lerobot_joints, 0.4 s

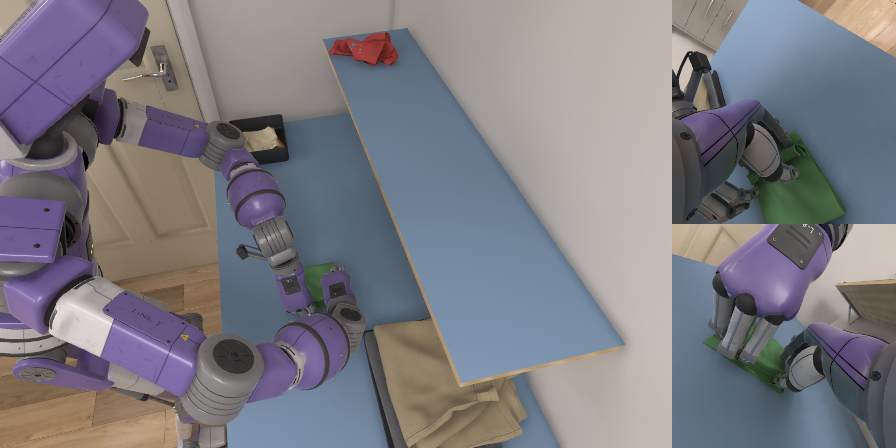R joints 90 38 -108 69 -14 38 59, 517 -81 787, 17 35 -92, -2 93 36, 26, tips 16 38 124, 21 80 126, 4 80 125, -13 80 122. L joints 79 12 -86 90 -131 68 166, 426 -76 789, 20 35 -91, -3 93 35, 32, tips 14 -13 125, 21 -58 125, 4 -63 126, -12 -65 122. Torso joints 451. Base. Camera 416 -625 1700, 13 64 -76, 97 -23 -3
{"right_j1.pos": 90.4, "right_j2.pos": 37.8, "right_j3.pos": -107.7, "right_j4.pos": 68.7, "right_j5.pos": -13.7, "right_j6.pos": 37.5, "right_j7.pos": 58.8, "right_grip.pos": 28, "right_thumb_x.pos": 16.5, "right_thumb_y.pos": 38.3, "right_thumb_z.pos": 124.4, "right_index_x.pos": 21.2, "right_index_y.pos": 79.6, "right_index_z.pos": 125.6, "right_middle_x.pos": 3.8, "right_middle_y.pos": 79.8, "right_middle_z.pos": 125.4, "right_ring_x.pos": -12.7, "right_ring_y.pos": 80.4, "right_ring_z.pos": 122.0, "left_j1.pos": 79.0, "left_j2.pos": 11.9, "left_j3.pos": -86.1, "left_j4.pos": 90.2, "left_j5.pos": -131.2, "left_j6.pos": 68.5, "left_j7.pos": 165.8, "left_grip.pos": 34, "left_thumb_x.pos": 13.8, "left_thumb_y.pos": -12.9, "left_thumb_z.pos": 124.6, "left_index_x.pos": 21.1, "left_index_y.pos": -57.7, "left_index_z.pos": 125.2, "left_middle_x.pos": 3.9, "left_middle_y.pos": -62.6, "left_middle_z.pos": 125.6, "left_ring_x.pos": -12.4, "left_ring_y.pos": -64.7, "left_ring_z.pos": 122.1, "t1.pos": 451.0, "forward.pos": 0.0, "left.pos": 0.0, "turn_left.pos": 0.0}

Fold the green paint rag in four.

{"right_j1.pos": 95.0, "right_j2.pos": 39.5, "right_j3.pos": -110.6, "right_j4.pos": 73.8, "right_j5.pos": -15.5, "right_j6.pos": 35.2, "right_j7.pos": 63.3, "right_grip.pos": 13, "right_thumb_x.pos": 15.4, "right_thumb_y.pos": 35.4, "right_thumb_z.pos": 123.9, "right_index_x.pos": 21.2, "right_index_y.pos": 63.8, "right_index_z.pos": 125.2, "right_middle_x.pos": 3.8, "right_middle_y.pos": 65.0, "right_middle_z.pos": 125.0, "right_ring_x.pos": -12.7, "right_ring_y.pos": 62.9, "right_ring_z.pos": 122.0, "left_j1.pos": 80.1, "left_j2.pos": 13.1, "left_j3.pos": -84.3, "left_j4.pos": 93.4, "left_j5.pos": -129.8, "left_j6.pos": 69.9, "left_j7.pos": 166.2, "left_grip.pos": 12, "left_thumb_x.pos": 15.6, "left_thumb_y.pos": -32.9, "left_thumb_z.pos": 123.1, "left_index_x.pos": 21.1, "left_index_y.pos": -54.3, "left_index_z.pos": 124.3, "left_middle_x.pos": 3.9, "left_middle_y.pos": -56.7, "left_middle_z.pos": 124.5, "left_ring_x.pos": -12.4, "left_ring_y.pos": -55.9, "left_ring_z.pos": 122.0, "t1.pos": 451.0, "forward.pos": -0.1, "left.pos": -0.2, "turn_left.pos": 0.0}
